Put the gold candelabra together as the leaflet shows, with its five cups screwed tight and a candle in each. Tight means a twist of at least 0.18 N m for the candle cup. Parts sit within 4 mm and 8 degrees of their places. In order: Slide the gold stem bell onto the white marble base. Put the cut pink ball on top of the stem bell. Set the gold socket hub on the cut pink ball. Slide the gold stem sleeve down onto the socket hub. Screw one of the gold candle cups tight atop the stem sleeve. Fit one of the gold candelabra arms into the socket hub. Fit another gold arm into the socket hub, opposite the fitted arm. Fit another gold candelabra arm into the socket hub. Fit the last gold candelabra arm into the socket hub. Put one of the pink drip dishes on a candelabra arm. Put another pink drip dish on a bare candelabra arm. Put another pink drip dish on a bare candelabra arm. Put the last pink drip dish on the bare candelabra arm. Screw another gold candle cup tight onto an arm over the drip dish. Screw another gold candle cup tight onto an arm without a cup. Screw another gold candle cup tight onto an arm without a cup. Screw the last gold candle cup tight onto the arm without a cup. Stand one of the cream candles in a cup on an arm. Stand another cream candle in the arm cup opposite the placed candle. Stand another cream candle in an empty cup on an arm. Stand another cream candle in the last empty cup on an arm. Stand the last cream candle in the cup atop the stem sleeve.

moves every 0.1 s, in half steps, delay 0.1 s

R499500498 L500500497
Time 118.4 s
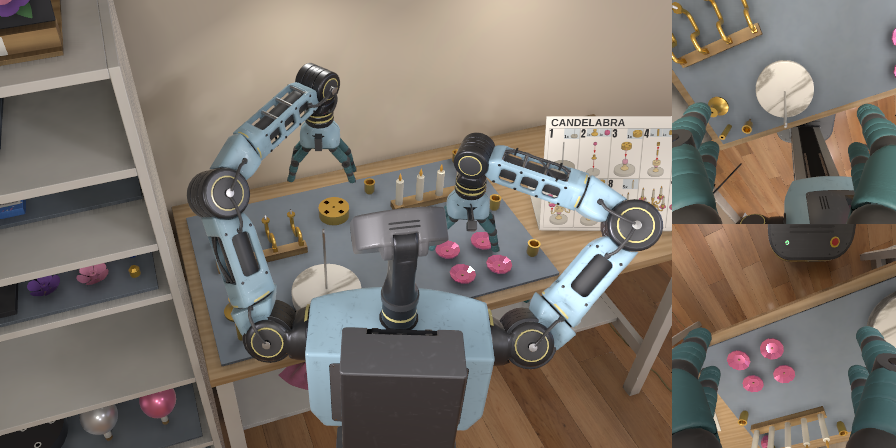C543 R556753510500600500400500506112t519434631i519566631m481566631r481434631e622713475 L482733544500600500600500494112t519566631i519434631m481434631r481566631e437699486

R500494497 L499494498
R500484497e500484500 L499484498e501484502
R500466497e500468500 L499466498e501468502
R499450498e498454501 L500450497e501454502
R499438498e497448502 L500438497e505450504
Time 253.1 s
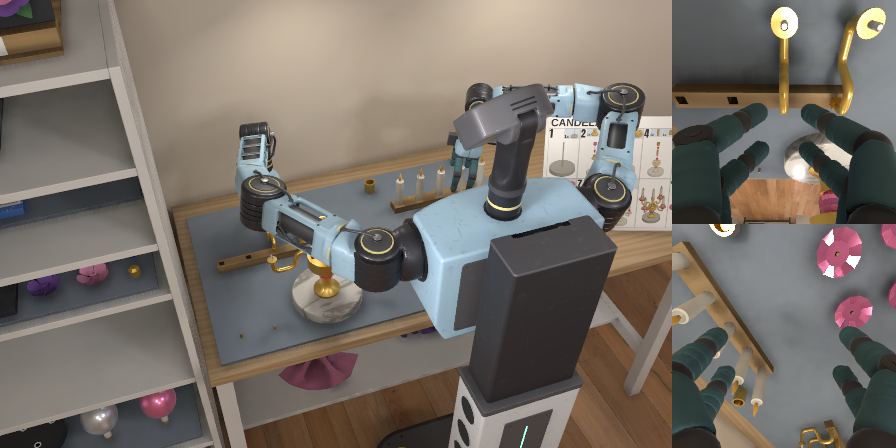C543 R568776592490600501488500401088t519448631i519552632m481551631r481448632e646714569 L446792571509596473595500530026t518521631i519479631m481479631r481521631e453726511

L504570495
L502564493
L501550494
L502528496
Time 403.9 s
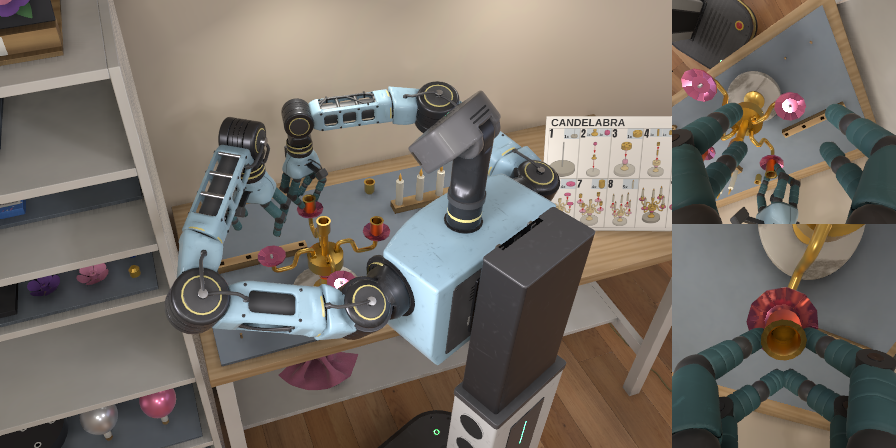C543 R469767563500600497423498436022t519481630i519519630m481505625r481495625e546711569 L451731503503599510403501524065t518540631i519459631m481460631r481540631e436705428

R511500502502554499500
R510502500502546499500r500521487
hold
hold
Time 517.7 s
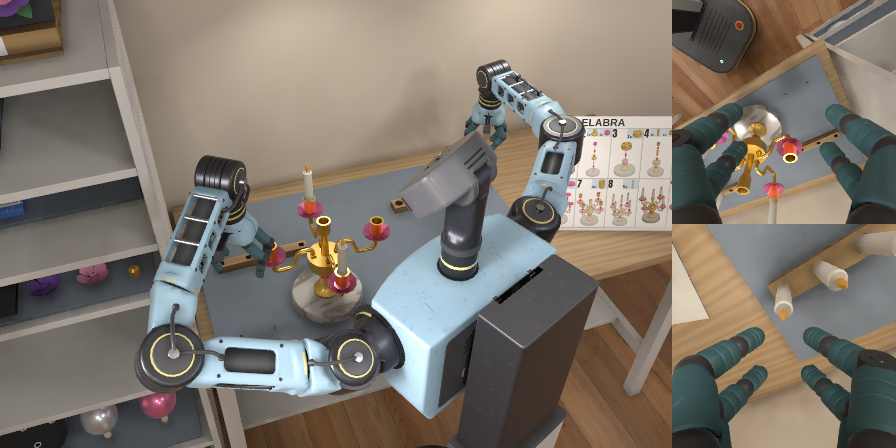C543 R589779632502599512402500521030t519477631i519523631m481523631r481477631e611723552 L445731475503599510403500524065t518540631i519459631m481460631r481540631e429705400

R501558494
R501570494
R499564496
R500548497
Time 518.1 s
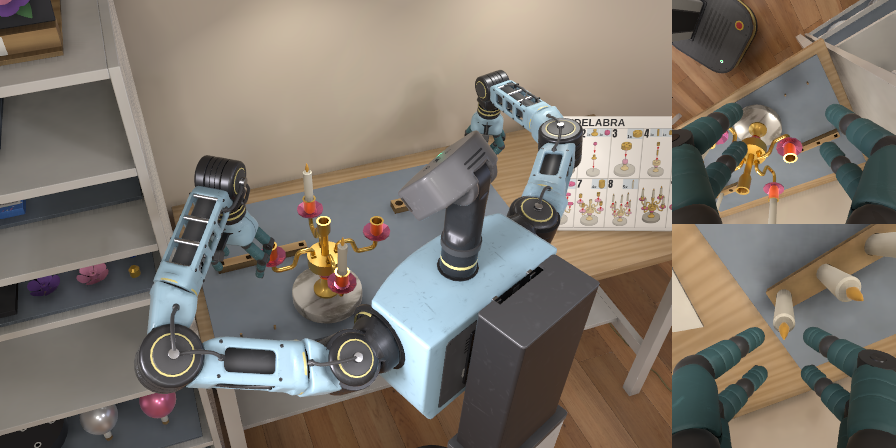C543 R589788631503599512402500522030t519477631i519523631m481523631r481477631e611725552 L445731475503599510403500524065t518540631i519459631m481460631r481540631e429705400

R500526497
hold
hold
R500498497
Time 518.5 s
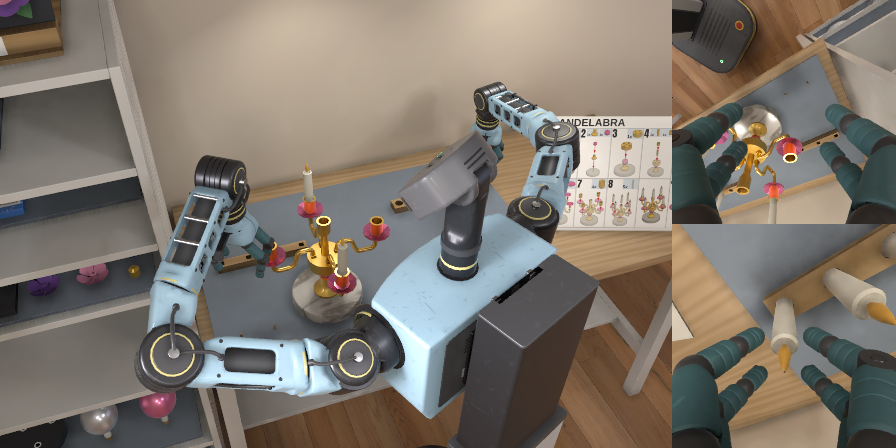C543 R589795631503599512402500522030t519477631i519523631m481523631r481477631e611727553 L445731475503599510403500524065t518540631i519459631m481460631r481540631e429705400

hold
Rt500507500i500495500m500494500r500506500
Rt500512500i500489500m500488500r500512500
Rt500508500i500489500r500511500
Rt500504498i500494498m500494498r500506498
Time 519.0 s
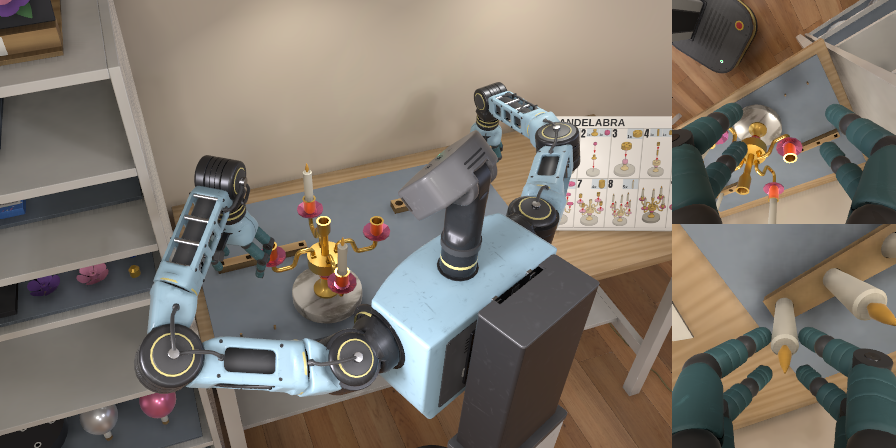C543 R589795631503599512402500522017t519484632i519518631m481516631r481484631e611727553 L445731475503599510403500524065t518540631i519459631m481460631r481540631e429705400

Rt500508496i500488495m500490495r500510495
Rt500513494i500482491m500485492r500515492
R500496497i500481492
R500480497t500513495i500481492m500490496
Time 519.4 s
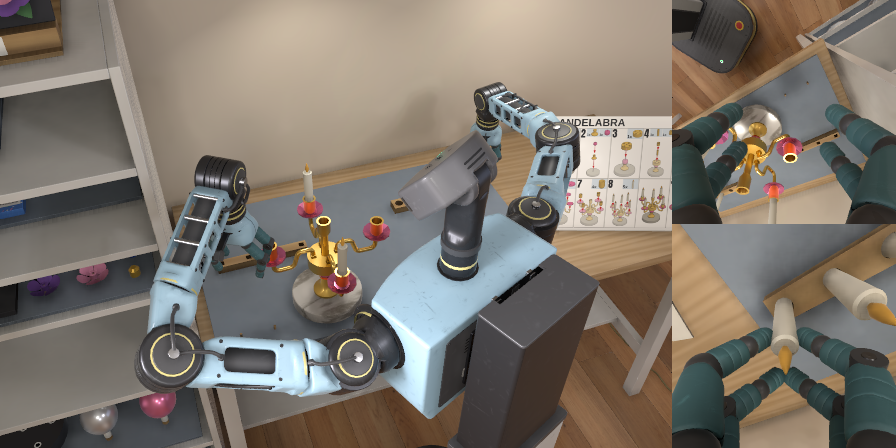C543 R589795631503599512402500522015t519485631i519516631m481506627r481494627e611727553 L445731475503599510403500524065t518540631i519459631m481460631r481540631e429705400

R499460496m500491496e502482499 Le500500503
R496436491
R488420484500496500500r500509496
R467406463500486500500
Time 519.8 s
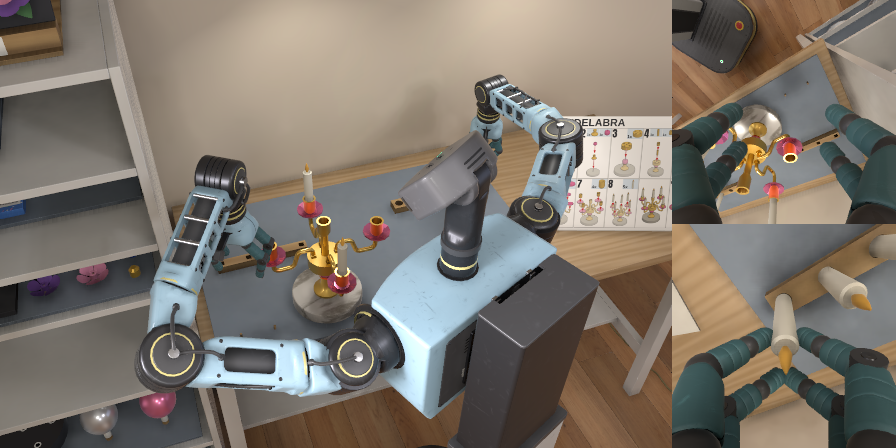C543 R589787631502599512402500521014t519486630i519516631m481506627r481494627e612725552 L445731475503599510403500524065t518540631i519459631m481460631r481540631e429705400

R444400437500474500500
R425402414500462500500
R412412401500452500500
R403424393498446501500
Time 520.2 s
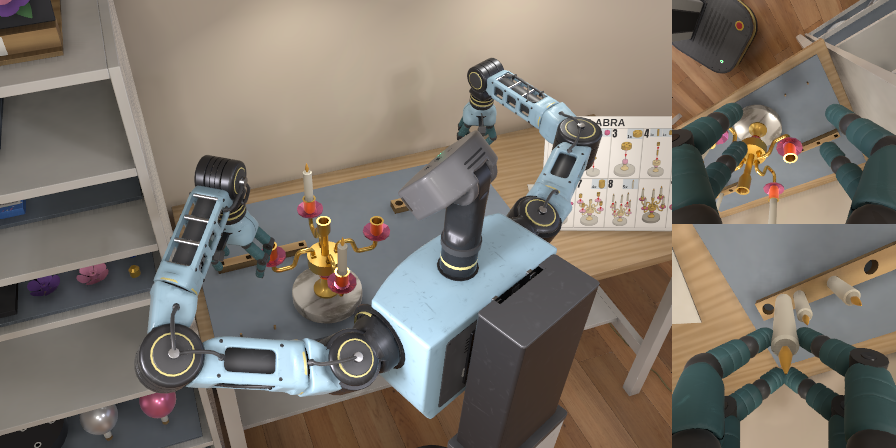C543 R579771620500599513400500505014t519486630i519516631m481506627r481494627e618722548 L445731475503599510403500524065t518540631i519459631m481460631r481540631e429705400

R401434389498442501500
R398440386498442501500
R397444385498442501500e491484504
R396448383498442501500e480476510
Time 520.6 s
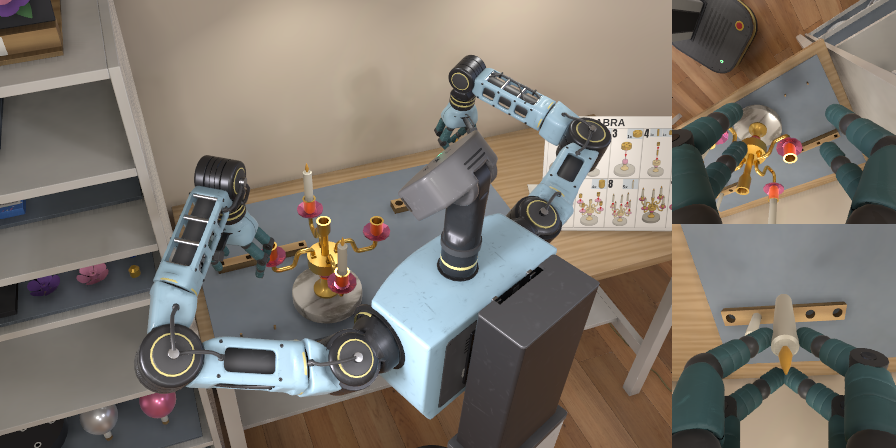C543 R561759601496599513405500470014t519486630i519516631m481506627r481494627e621721546 L445731475503599510403500524065t518540631i519459631m481460631r481540631e429705400

R396450383498442501500e471470515
R396454383498442501500
R396456383497442502500
R395456381497442502500
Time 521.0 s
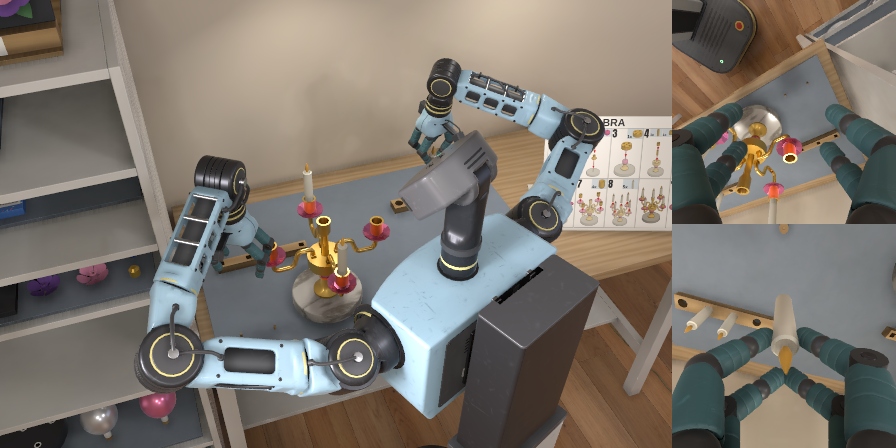C543 R542750581492599511421500439014t519486630i519516631m481506627r481494627e617716548 L445731475503599510403500524065t518540631i519459631m481460631r481540631e429705400

R395456381497442502500e429454522
R392458381498440501500
R393460383498442501500
R398464386497444502500
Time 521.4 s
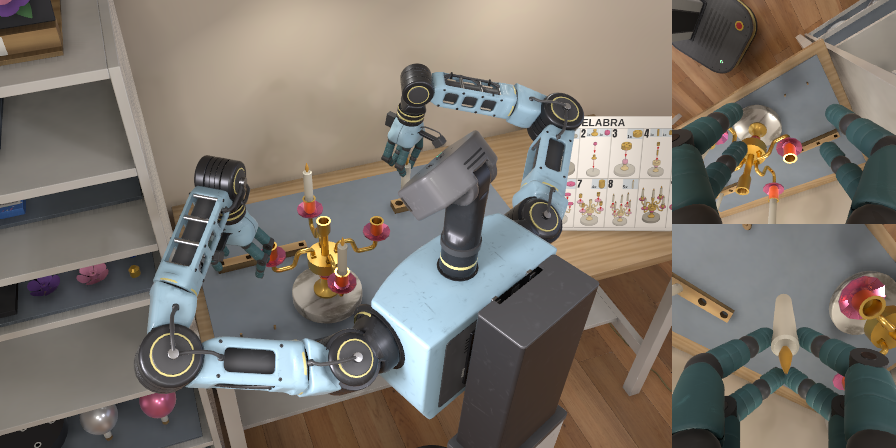C543 R523742560488599507447500415014t519486630i519516631m481506627r481494627e606709552 L445731475503599510403500524065t518540631i519459631m481460631r481540631e429705400

R407472395496448501500
R426484416497458502500e423472501
R446494438497470502500
R469498463497482502500
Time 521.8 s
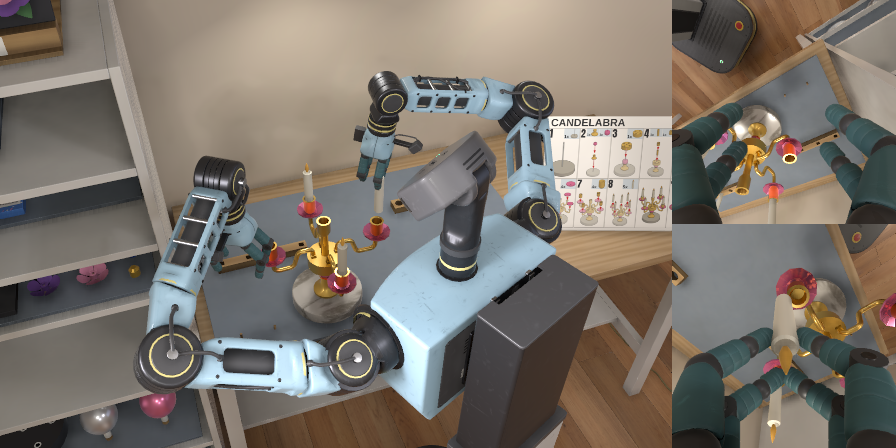C543 R508738543487599503474499404014t519486630i519516631m481506627r481494627e590702554 L445731475503599510403500524065t518540631i519459631m481460631r481540631e429705400

R488500481498492501500
hold
R502500499
hold
hold
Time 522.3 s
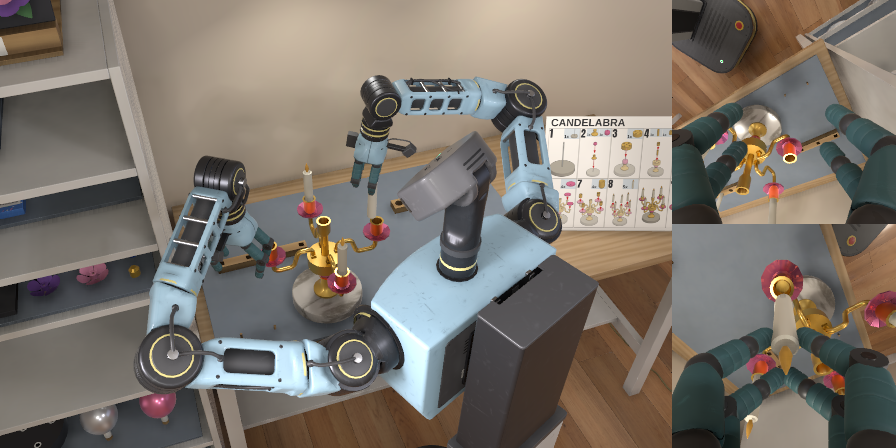C543 R505738540486599501479498402014t519486630i519516631m481506627r481494627e586701554 L445731475503599510403500524065t518540631i519459631m481460631r481540631e429705400

hold
hold
R504500499
hold
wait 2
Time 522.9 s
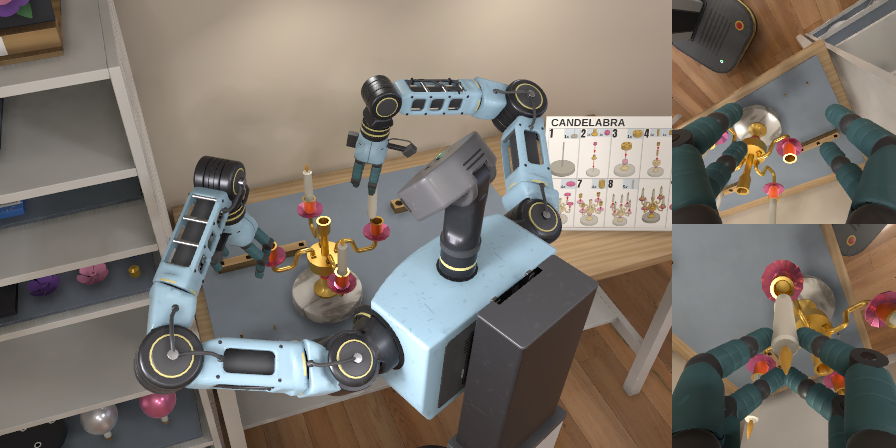C543 R505738540486599501479498402014t519486630i519516631m481506627r481494627e586701554 L445731475503599510403500524065t518540631i519459631m481460631r481540631e429705400

hold
R507500500
R510502500
R513504500498500501500
R513506498
R513506498
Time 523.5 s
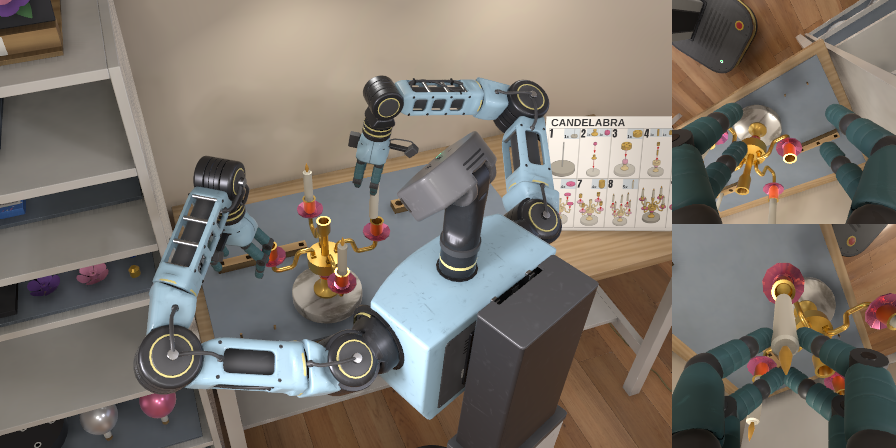C543 R506739540486599501479498402014t519486630i519516631m481506627r481494627e587702554 L445731475503599510403500524065t518540631i519459631m481460631r481540631e429705400

R512506499
R510508500
R507510500497500500500t500512496i500480492
R504510499
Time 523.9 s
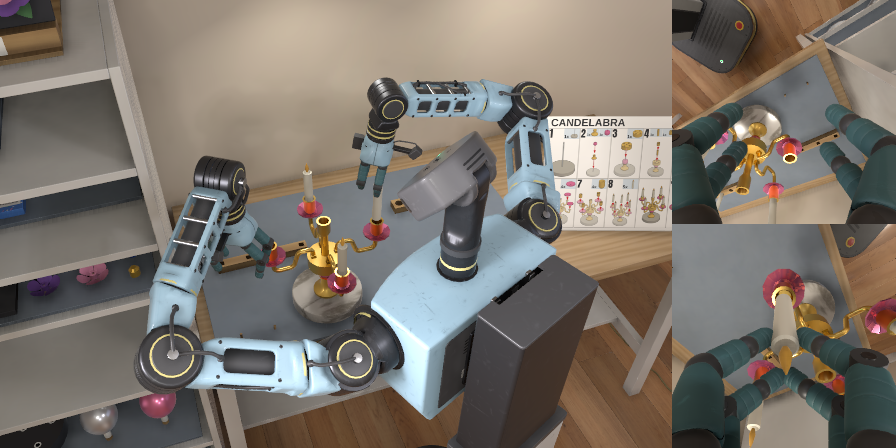C543 R508740540485599500479497402014t519486630i519516631m481506627r481494627e589703554 L445731475503599510403500524065t518540631i519459631m481460631r481540631e429705400

R502512499
R502512499
R502512499
R503512498
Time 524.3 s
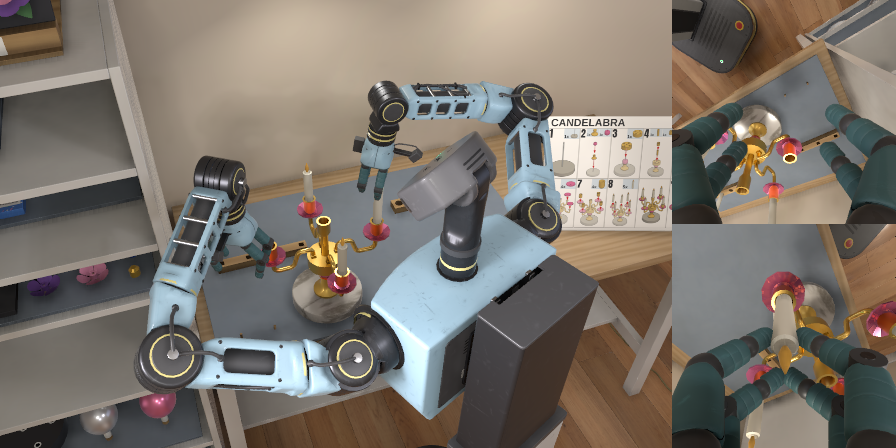C543 R508742540486599499479496402014t519485631i519516631m481506627r481494627e590704554 L445731475503599510403500524065t518540631i519459631m481460631r481540631e429705400

R503512498
R502512499
R502512499
R502512499
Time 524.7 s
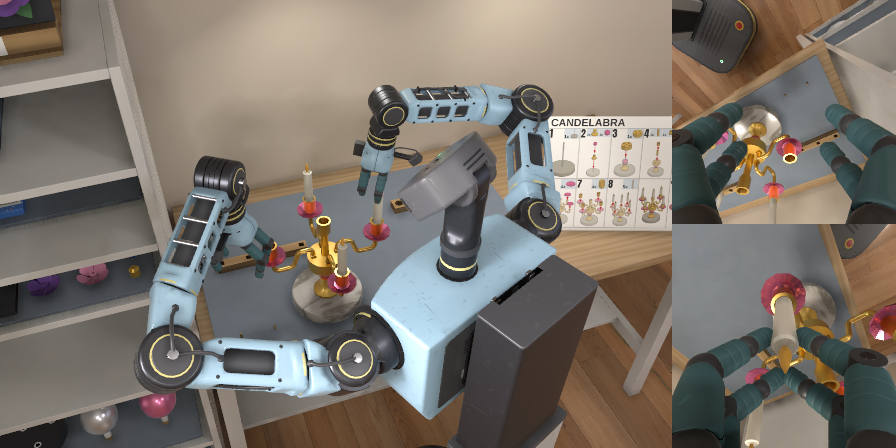C543 R508745540486599499479496402014t519485631i519516631m481506627r481494627e590705555 L445731475503599510403500524065t518540631i519459631m481460631r481540631e429705400

R502510499
R502506499
hold
hold
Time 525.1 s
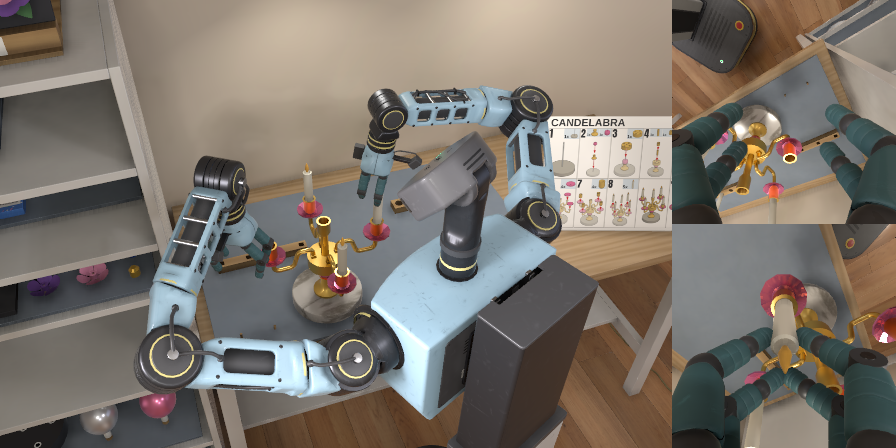C543 R508747540486599499479496402014t519485631i519516631m481506627r481494627e590706555 L445731475503599510403500524065t518540631i519459631m481460631r481540631e429705400

Rt500509497i500485494m500493497r500507497
Rt500503499i500495498m500498499r500502499
Rt500499500i500501500m500501500r500499500
R502496499t500497500i500503500m500503500r500497500
R502482499t500495500i500505500m500505500r500495500
R502462499t500492500i500508500m500511502r500489502
R503438498501502502500t500494500i500505500m500512503r500488503e493472490
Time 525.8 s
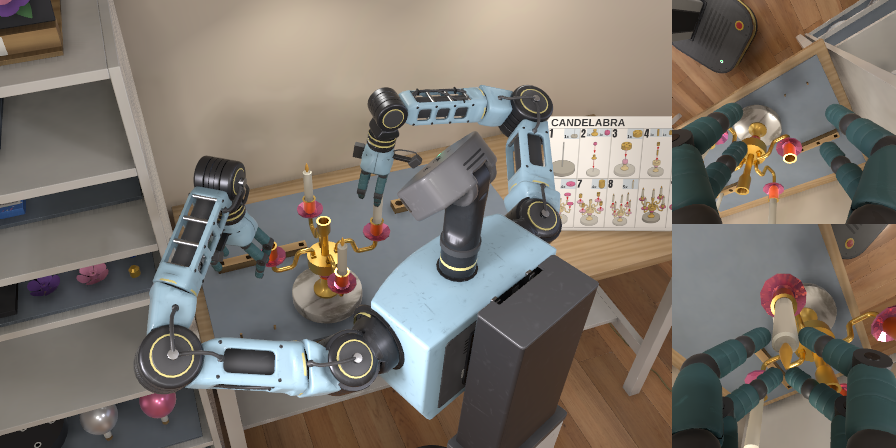C543 R508745540486599499479496402023t519481631i519520631m481510628r481490628e590706555 L445731475503599510403500524065t518540631i519459631m481460631r481540631e429705400

R503420498501504502500t500497500i500502500m500511503r500489503e492466489
R510422507501510502500e499468488
R521436521501516502500m500504501r500496501
R543458550501530502500
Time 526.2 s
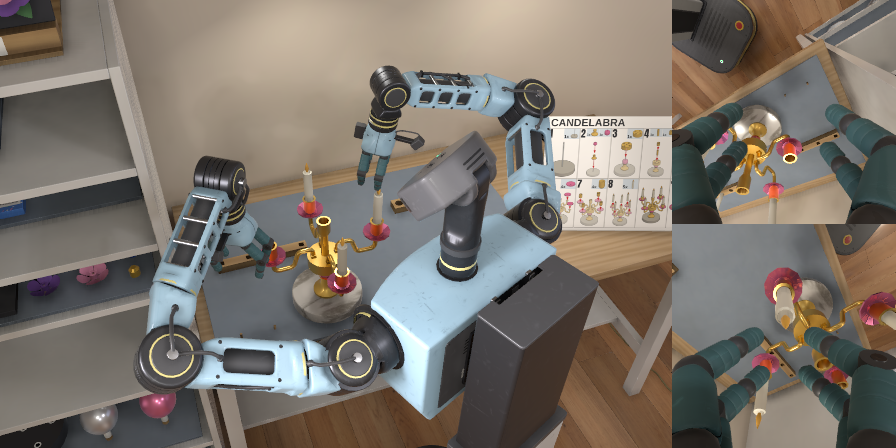C543 R509732541485599500475497403031t519477631i519524631m481521631r481479631e589701553 L445731475503599510403500524065t518540631i519459631m481460631r481540631e429705400

R566472580502544503500
R585486601504558505500m500501500r500499500
R596492613504566505500e577528489
R600496618505572504500e572526486
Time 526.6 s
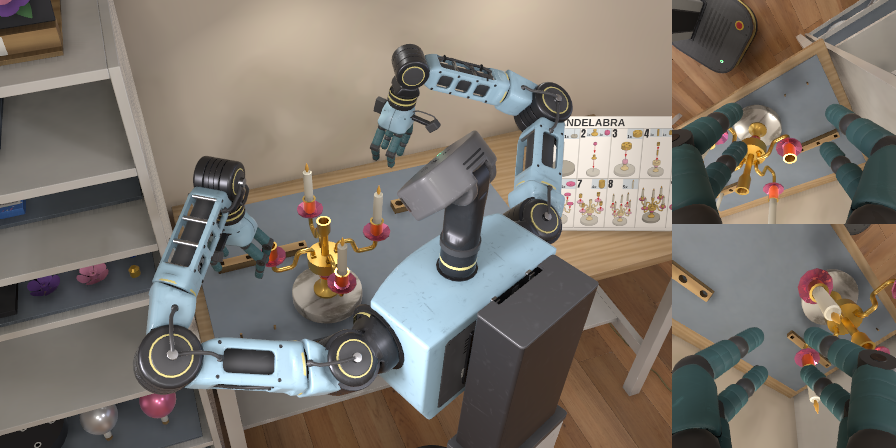C543 R520727555483598506449496414031t519477631i519524631m481522631r481478631e598702552 L445731475503599510403501524065t518540631i519459631m481460631r481540631e429705400

R600500618507574502500e562526486
R597510617508574501500e553530487
R597524617508574501500e546532488
R594542614508574501500e542534489
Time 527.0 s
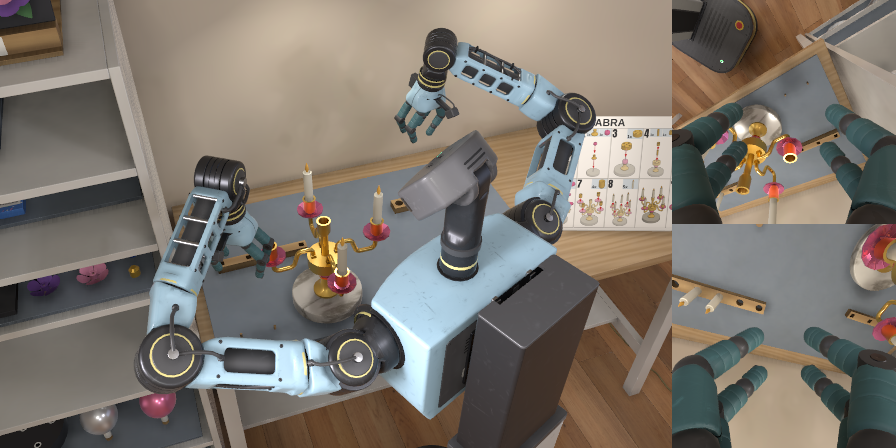C543 R538728577486598516417497444031t519477631i519524631m481523631r481477631e611707550 L445731475503599510403500524065t518540631i519459631m481460631r481540631e429705400

R592556611508574501500
R587570605507574500500
R582582601509572498500
R577594595509572496500
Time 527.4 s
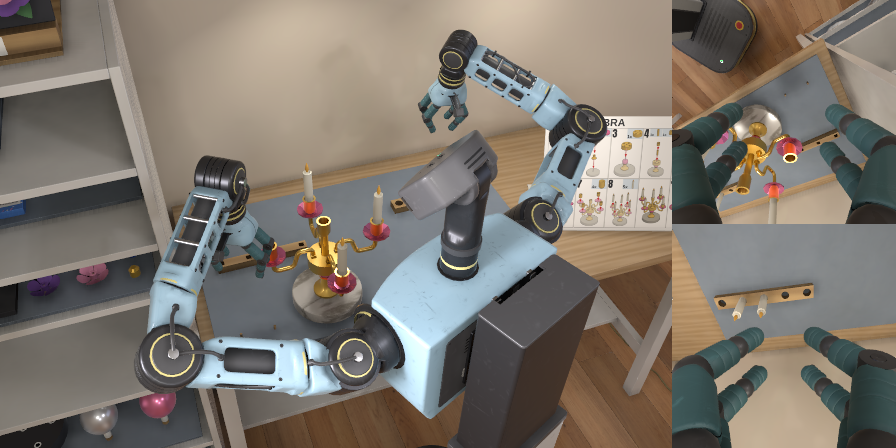C543 R554738597494597523401497486031t519477631i519524631m481523631r481477631e617713548 L445731475503599510403500524065t518540631i519459631m481460631r481540631e429705400

R572602588509574496500
R569610584508574497500
R563614580509572496500
R557614572509568496500
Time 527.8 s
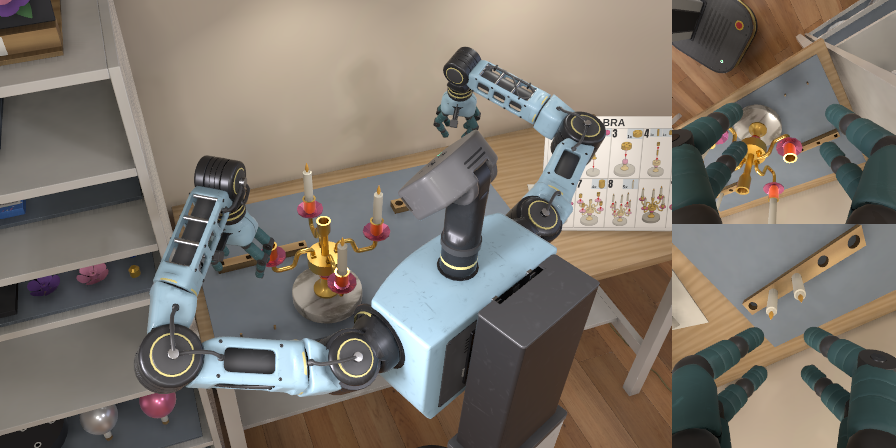C543 R567757613508596526405499531031t519477631i519524631m481523631r481477631e619718548 L445731475503599510403500524065t518540631i519459631m481460631r481540631e429705400

R550608562508562497500e469510519
R538586547508550497500e471502515
R527562532505536496500e472504513
R515532516503520498500
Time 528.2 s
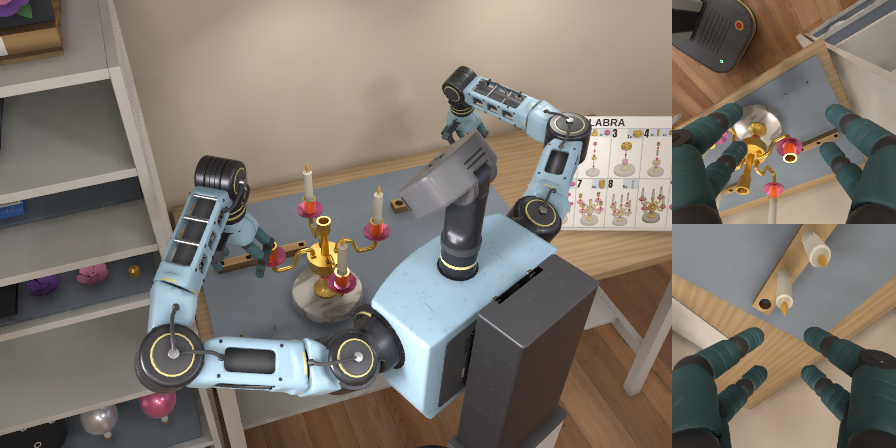C543 R575775624520595525422500562031t519477631i519524631m481523631r481477631e614720551 L445731475503599510403500524065t518540631i519459631m481460631r481540631e429705400

R506514505
hold
hold
hold
hold
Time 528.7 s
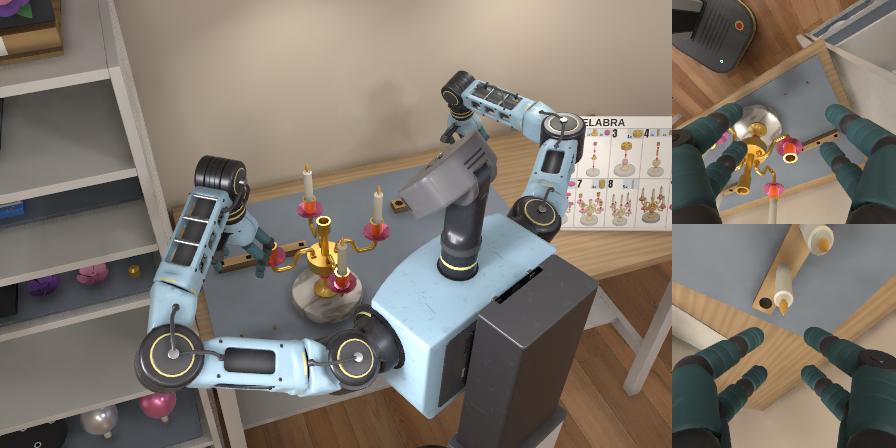C543 R577778626522595524426500567031t519477631i519524631m481523631r481477631e612721552 L445731475503599510403500524065t518540631i519459631m481460631r481540631e429705400

hold
hold
R499498496
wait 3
R500516497
R501536494
R501560494
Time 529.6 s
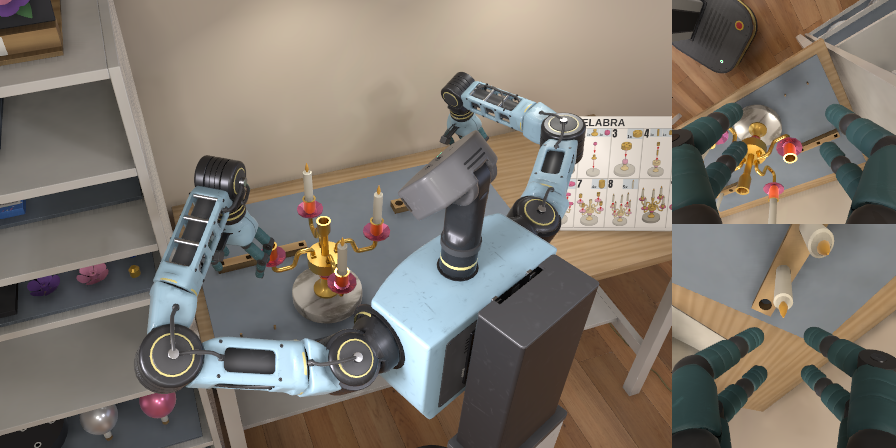C543 R577779626522595524426500567031t519477631i519524631m481523631r481477631e612721552 L445731475503599510403500524065t518540631i519459631m481460631r481540631e429705400

R502572496
R500568497
R500552497
R500528497
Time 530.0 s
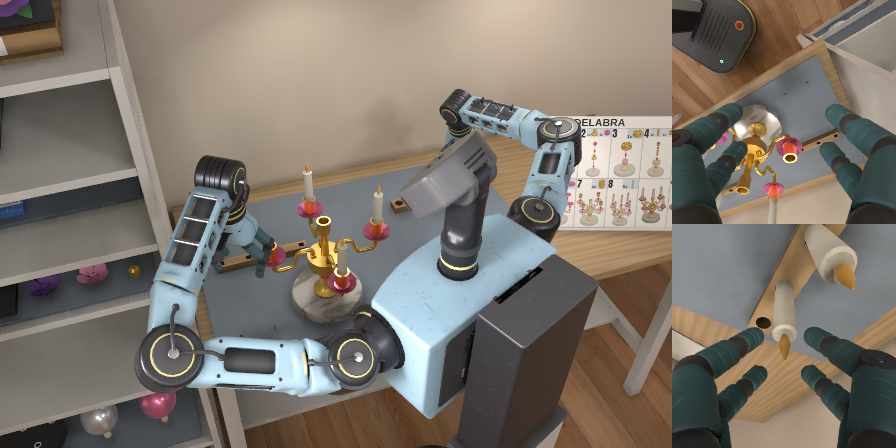C543 R577792625522595524426500567031t519477631i519524631m481523631r481477631e611724552 L445731475503599510403500524065t518540631i519459631m481460631r481540631e429705400

R500510497501500502500
R500500497
hold
hold
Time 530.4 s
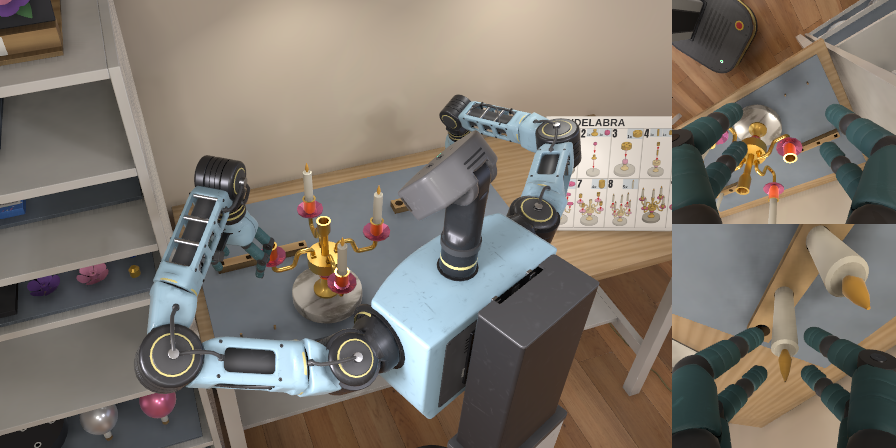C543 R577794625521595524426500567031t519477631i519524631m481523631r481477631e611725553 L445731475503599510403500524065t518540631i519459631m481460631r481540631e429705400

Rt500512500i500488500m500488500r500512500
hold
Rt500506500i500494500m500494500r500506500
Rt500504498i500493497m500494497r500506497
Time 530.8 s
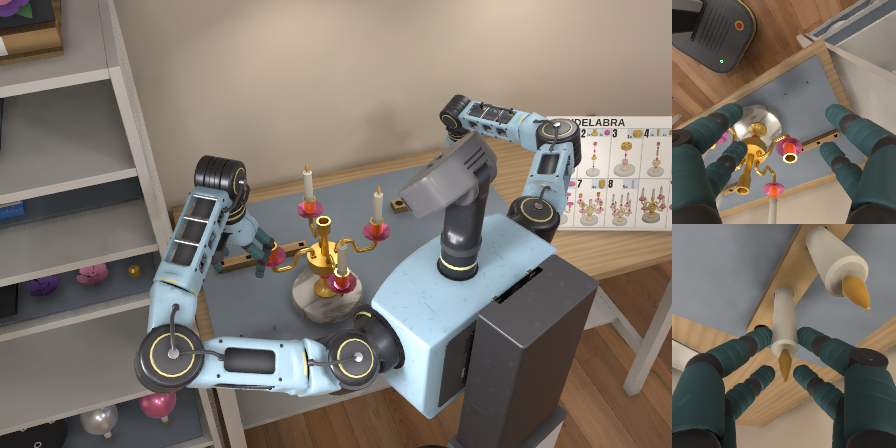C543 R577794625521595524426499567016t519485632i519517632m481514631r481486631e611725553 L445731475503599510403500524065t518540631i519459631m481460631r481540631e429705400

Rt500508496i500486494m500490495r500510495
Rt500511495i500481492m500485493r500515493
R500490497
R500474497t500512495i500481492m500491496r500509496
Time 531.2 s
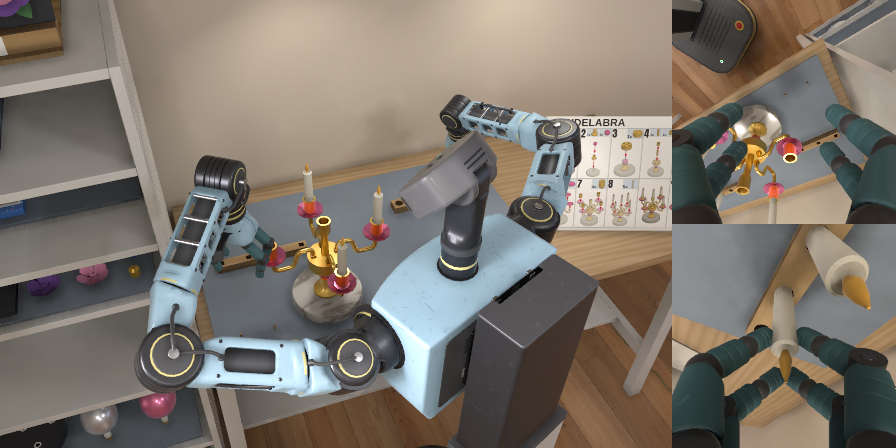C543 R577794625521595524426499567015t519485631i519516631m481506628r481494627e611725553 L445731475503599510403500524065t518540631i519459631m481460631r481540631e429705400

R500454497
R500436497
R500414497500498500500e502476499
R500388497500492500500
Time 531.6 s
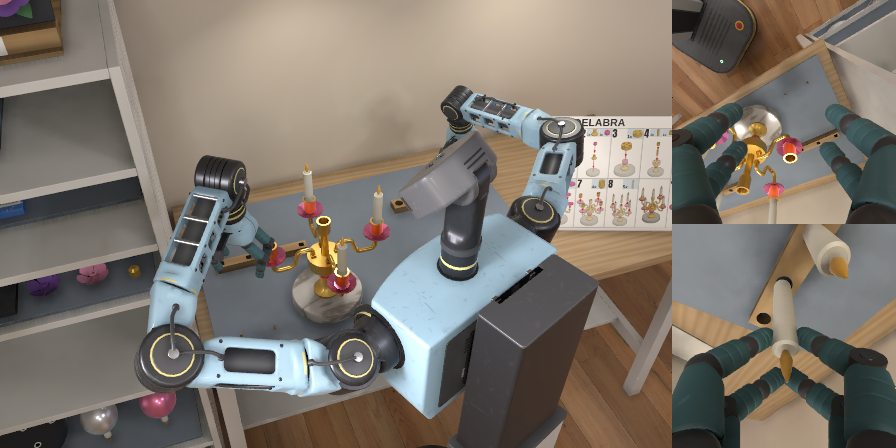C543 R577786625521595525426499567014t519486630i519516631m481506628r481494627e612724552 L445731475503599510403500524065t518540631i519459631m481460631r481540631e429705400

R500368497500482500500
R500354497500472500500
R493354490499464498500
R477360477499458498500
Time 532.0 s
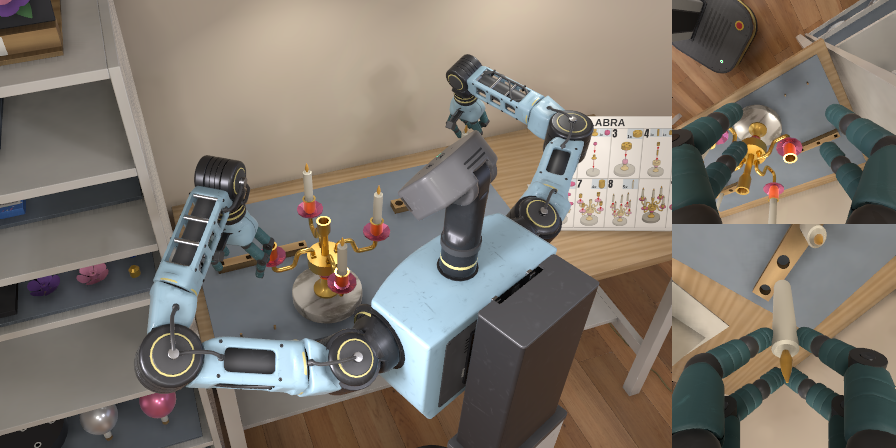C543 R576762625517595527418499557014t519486630i519516631m481506628r481494627e614719551 L445731475503599510403500524065t518540631i519459631m481460631r481540631e429705400

R452378456499452498500
R426398436499448498500e493470498
R405422419499446498500e490468497
R393442408500446500500
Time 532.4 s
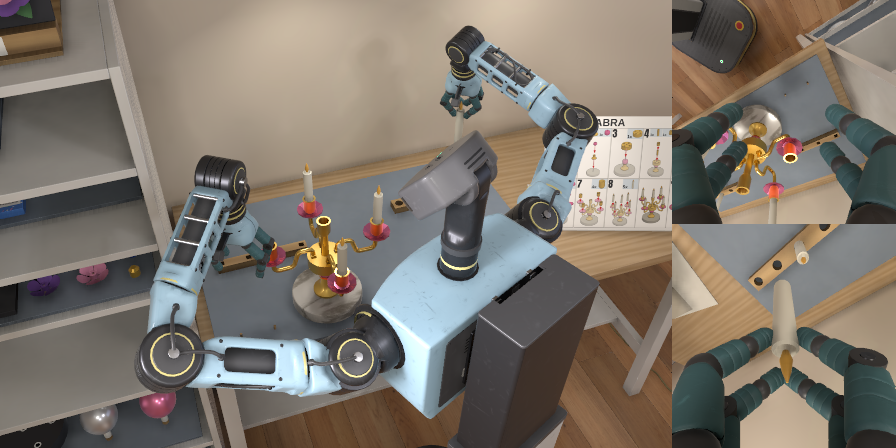C543 R567742618509595531405499531014t519486630i519516631m481506628r481494627e614714550 L445731475503599510403500524065t518540631i519459631m481460631r481540631e429705400

R386462403500446500500
R382474401497446500500
R382484401497446500500
R381490402497446500500
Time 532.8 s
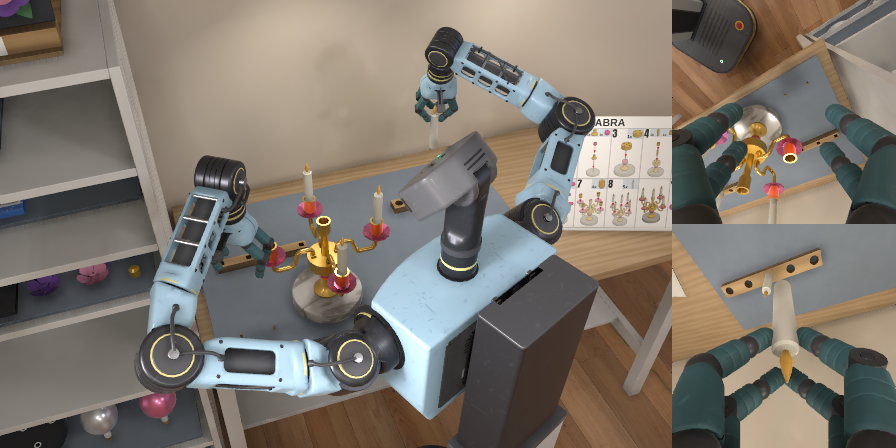C543 R547734601500595532400500498014t519486630i519516631m481506628r481494627e611710550 L445731475503599510403500524065t518540631i519459631m481460631r481540631e429705400

R381494400498446501500e453474511
R381498400498446501500
R381500400498446501500
R379500401498446501500
